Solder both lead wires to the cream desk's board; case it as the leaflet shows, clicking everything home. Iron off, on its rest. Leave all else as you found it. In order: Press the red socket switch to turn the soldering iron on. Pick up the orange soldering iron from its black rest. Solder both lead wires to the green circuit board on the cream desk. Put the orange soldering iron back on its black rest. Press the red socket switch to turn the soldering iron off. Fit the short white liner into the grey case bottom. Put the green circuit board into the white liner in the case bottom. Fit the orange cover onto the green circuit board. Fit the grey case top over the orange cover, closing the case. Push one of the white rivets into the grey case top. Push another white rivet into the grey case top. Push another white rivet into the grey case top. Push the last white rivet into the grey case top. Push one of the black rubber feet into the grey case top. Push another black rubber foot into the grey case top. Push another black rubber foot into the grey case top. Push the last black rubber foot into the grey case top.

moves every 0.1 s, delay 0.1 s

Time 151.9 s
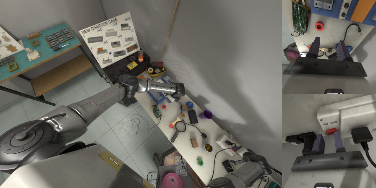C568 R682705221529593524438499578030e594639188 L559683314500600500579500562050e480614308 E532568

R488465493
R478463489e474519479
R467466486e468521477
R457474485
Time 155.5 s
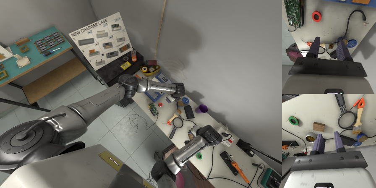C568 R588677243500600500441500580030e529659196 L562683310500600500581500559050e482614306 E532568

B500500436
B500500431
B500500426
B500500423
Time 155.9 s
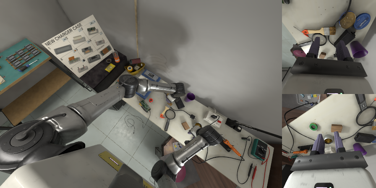C568 R590678243500600500441500581030e530660196 L564684309500600500581500559050e483615307 E532568

B500500422
B500500423
B500500426
B500500430
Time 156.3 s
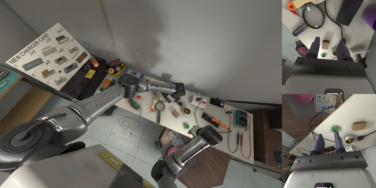C568 R590675246500600500440500580030e530656199 L563680313500600500580500560050e481611309 E532568

B500500435
B500500442
B500500452
B500500461
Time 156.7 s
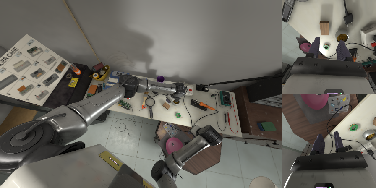C567 R589677247500600500440500580030e529658199 L562682314500600500580500560050e482613310 E532568

B500500472
B500500483
hold
hold
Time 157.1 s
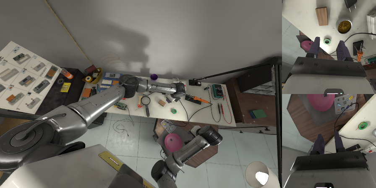C568 R589681247500600500439500579030e531662198 L562686313500600500579500561050e483617308 E532568

L499500501500500500468 B500500500
L494501502500499500500
L486502504500498500500
L474503509500496500500
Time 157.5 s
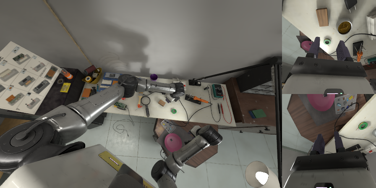C568 R589681247500600500439500579030e531662198 L560686314500600500579500562050e482617309 E532568

L464504514500494500500
L459504516500494500500
L458505516500494500500
L458505515499493500500
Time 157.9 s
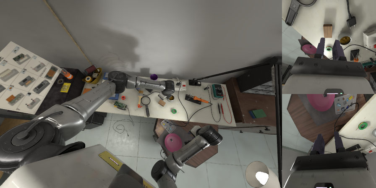C568 R589681247500600500439500579030e531662198 L544688320501600501573499568021e468619315 E532568

L458505515499493501500
L458505516500493501500e461497511
L458505516500493500500
L458505516500493500500
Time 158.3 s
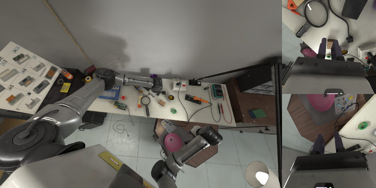C568 R589681247500600500439500579030e531662198 L525690326500600500565500576018e450619321 E532568

L457505515500494500500
L458505515500494500500
L458505515500493500500
L458505515500493500500
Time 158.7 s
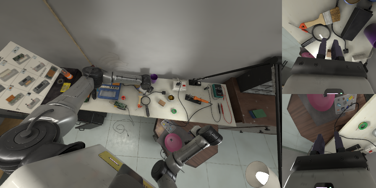C568 R589681247500600500439500579030e531662198 L507692333500600501558499582018e432618323 E532568

L458505516499493500500
L458505516499493501500
L458504516500493500500e469490498
L458505515500494500500e469489497
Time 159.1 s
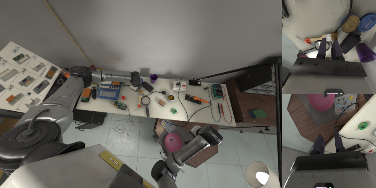C568 R589681247500600500439500579030e531662198 L488694340500600500549500587018e417616322 E532568

L457505515500494500500e471491496
L457505515500493500500
L458505516500493500500
L458505516500493500500
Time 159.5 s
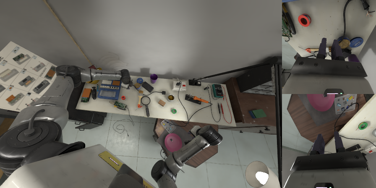C568 R589681247500600500439500579030e531662198 L470696347500600500539500592018e404612320 E532568

L458504516500493500500
L457505515500493501500
L458505515500494501500
L458505515500494500500
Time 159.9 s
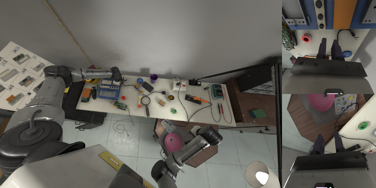C568 R589681247500600500439500579030e531662198 L451699354500600500530500595018e394609317 E532568

L458505516500493500500
L458504516501493500500
L458504515501493500500
L459504515500493500500e491493497
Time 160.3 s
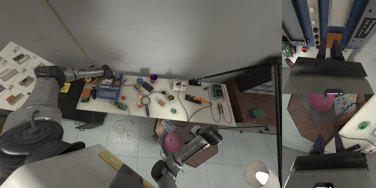C568 R589681247500600500439500579030e531662198 L433701360500600500520500598018e387606314 E532568

L462504514500494500500
L471503511500496500500
L481503506500497500500
L492501503
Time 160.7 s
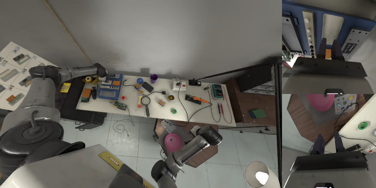C568 R589681247500600500439500579030e531662198 L418702366500600500512500599018e384604313 E532568

L498500501
hold
hold
hold
L498504500
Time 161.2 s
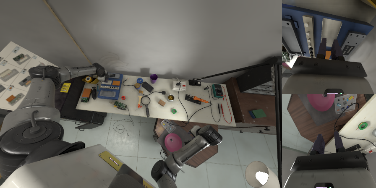C568 R589681247500600500439500579030e531662198 L416703366500600500511500599018e383604312 E532568

L496509500
L497514500
L498516500500500501500
L500514500
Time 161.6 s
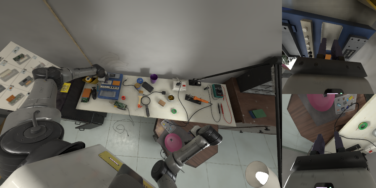C568 R589681247500600500439500579030e531662198 L415707366500600500511500599018e385607312 E532568

L500511500500500500510
L500506500
hold
hold
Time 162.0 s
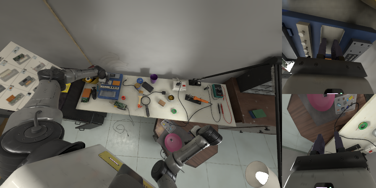C568 R589681247500600500439500579030e531662198 L415711366500600500511500599018e387610312 E532568

hold
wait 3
L500496500
L500489500
L500481498
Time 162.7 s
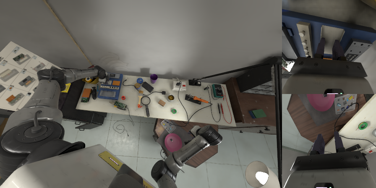C568 R589681247500600500439500579030e531662198 L415710366500600500511500599025e387609312 E532568

L501477493
L505484481498500500500
L508495468497500500500
L510501457496500500500
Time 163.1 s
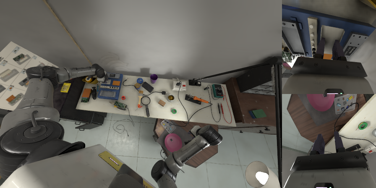C568 R589681247500600500439500579030e531662198 L416702362499600499511501599025e381603311 E532568

L511501452495500500500
L510502454496500501500
L509503460497500501500
L507505472
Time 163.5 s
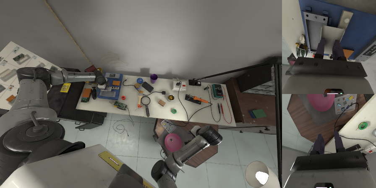C568 R589681247500600500439500579030e531662198 L421702343499600494511506599025e375600308 E532568

L504506484498500499500
L501504493
L501501498500500500500
hold
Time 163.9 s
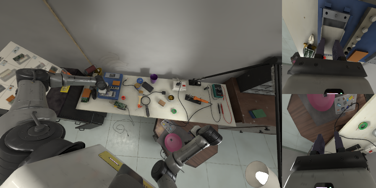C568 R589681247500600500439500579030e531662198 L423704334499600491511509599025e374601306 E532568

hold
hold
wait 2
L500503500
L500506500
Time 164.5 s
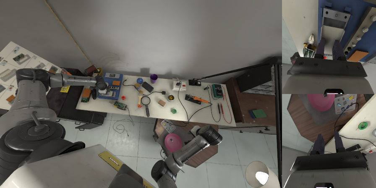C568 R589681247500600500439500579030e531662198 L423704334499600491511509599025e374601306 E532568

L500506500e504502503
L500505500
L500503502
L500502502
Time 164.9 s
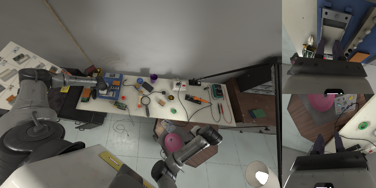C568 R589681247500600500439500579030e531662198 L423707334499600492511509599025e376602307 E532568

L500501502502500500500
L500501501505500500500
L500501500506500500500
L500502500505500499500
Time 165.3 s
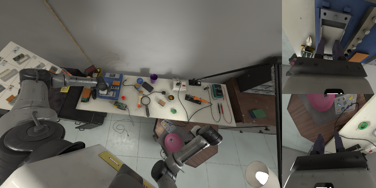C568 R589681247500600500439500579030e531662198 L423707335499600495511505599025e376602307 E532568

L500503500503500499500
L500504499
L500506499
L500506500
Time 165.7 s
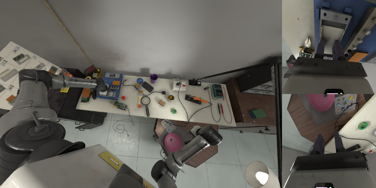C568 R589681247500600500439500579030e531662198 L423709335500600500511500599025e375603306 E532568

L500504500
hold
hold
L500501500
L500501500500500500493
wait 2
L500501500500500500504
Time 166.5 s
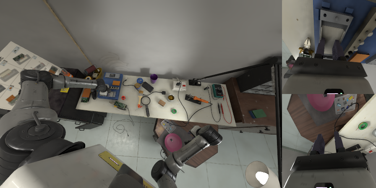C568 R589681247500600500439500579030e531662198 L423710335500600500511500599025e376603306 E532568

hold
hold
L500500499
L500495499
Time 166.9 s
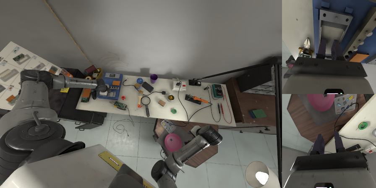C568 R589681247500600500439500579030e531662198 L423710335500600500511500599019e376603306 E532568

L500488499500500500540
L501481499500500500540
L505478496500500500535
L513484489
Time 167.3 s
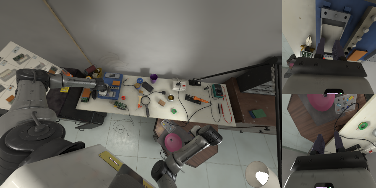C568 R589681247500600500439500579030e531662198 L423705334500600500511500599026e374600306 E532568

L523493480
L531498473
L536499469500501500500
L537502468500504500500
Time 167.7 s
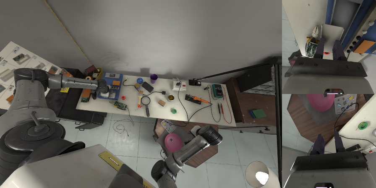C568 R589681247500600500439500579030e531662198 L432701326500600500511500599027e374601306 E532568

L536506470500508500500
L531511473499512500500e520520506
L526513477499515500500
L518511485500513500500
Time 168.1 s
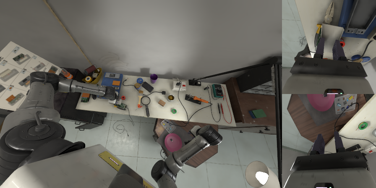C568 R589681247500600500439500579030e531662198 L447703313500600500522500597027e381609308 E532568

L511508490500509500500
L505504495
hold
hold
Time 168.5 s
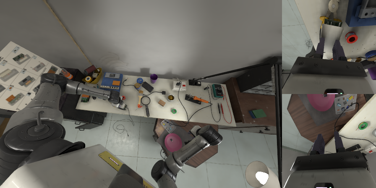C568 R589681247500600500439500579030e531662198 L453707308499600500536500593027e386614309 E532568

hold
L500500500
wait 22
L504503498
L507506496
L508510496
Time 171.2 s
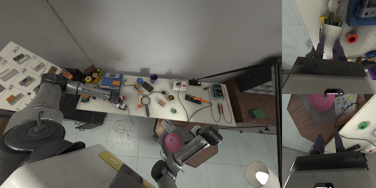C568 R589681247500600500439500579030e531662198 L454707308500600500535500593027e386615309 E532568

L506513497
L503513499
L501514499500500500490
L501515498500500500490
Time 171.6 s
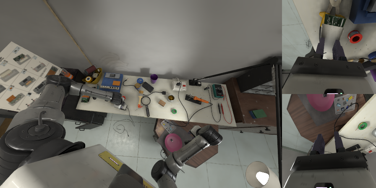C568 R589681247500600500439500579030e531662197 L456710307500600500536500593027e389618308 E532568

L501515498500500500490
L502510498500500500478
R501500499 L501501499
hold
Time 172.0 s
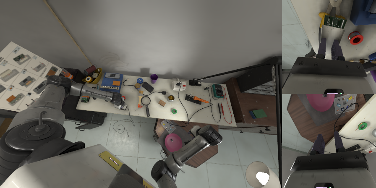C568 R589681247500600500439500579030e531662197 L456712307501600500535500593019e389618308 E532568

hold
hold
hold
hold
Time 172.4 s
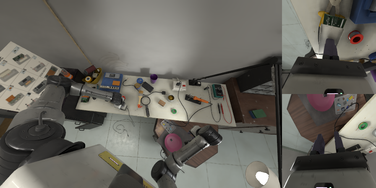C568 R589681247500600500439500579030e531662197 L456711307501600500535500594000e389618308 E532568

hold
L498502497500501501518
L497502496500502501500
L497503496
L497504497499501501526
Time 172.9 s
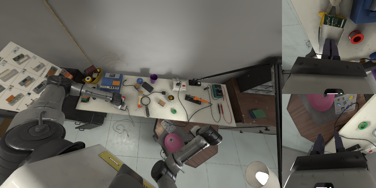C568 R589681247500600500439500579030e531662197 L456711307500600500537500593007e389618308 E532568

hold
hold
hold
hold
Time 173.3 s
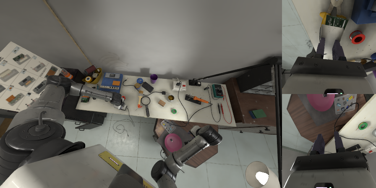C568 R589681247500600500439500579030e531662197 L456711306500600499538501593025e389618308 E532568

hold
L499498500
L499491500
L498481502
L495475505500499500500
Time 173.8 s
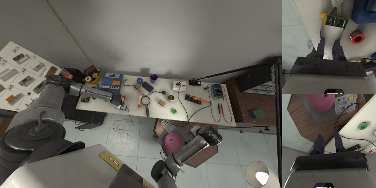C568 R589681247500600500439500579030e531662197 L455710306500600499538501593025e388617308 E532568

L486482512499496501500
L477492519498494501500
L468498526498492501500
L462500531497490501500
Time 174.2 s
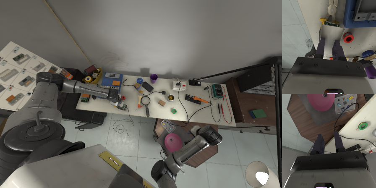C568 R589681247500600500439500579030e531662197 L450702311499600498533502594025e383610309 E532568

L460501533497490500500
L461501533497490500500
L465502530497491501500
L470503525498493501500
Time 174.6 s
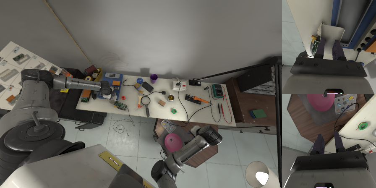C568 R589681247500600500439500579030e531662197 L433703325499600493518507598025e376603307 E532568

L479504518499496500500
L487505510
L494503504
hold
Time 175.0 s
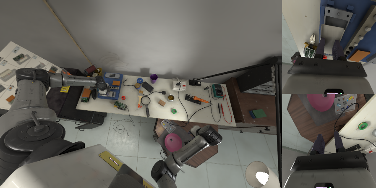C568 R589681247500600500439500579030e531662197 L423704333499600491511509599025e374601307 E532568

hold
hold
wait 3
L501503501
L502505501
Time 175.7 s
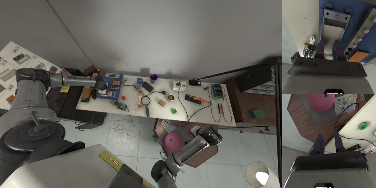C568 R589681247500600500439500579030e531662197 L422705334499600491511509599025e374601307 E532568

L503506501500499500500
L502505501
L501503502
L500501502501500501500
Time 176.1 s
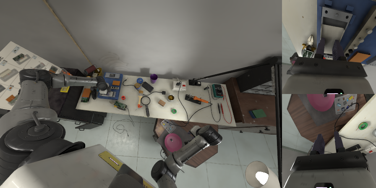C568 R589681247500600500439500579030e531662197 L423707334499600491510509599025e376603307 E532568

L500501502503500500500
L500502501505500499500
L500502501506500499500
L500502500505500500500
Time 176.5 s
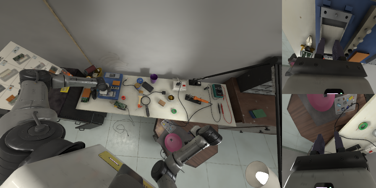C568 R589681247500600500439500579030e531662197 L424708335499600496511504599025e375603307 E532568

L500503500503500500500
L500504499
L500506499
L500506500
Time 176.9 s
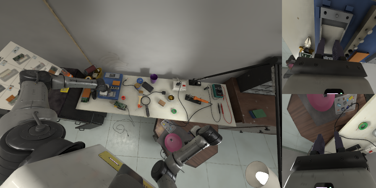C568 R589681247500600500439500579030e531662197 L423709334499600500511500599025e375603306 E532568

L500504500
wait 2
L500502500
L500501500500500500493
hold
L500501500500500500493
hold
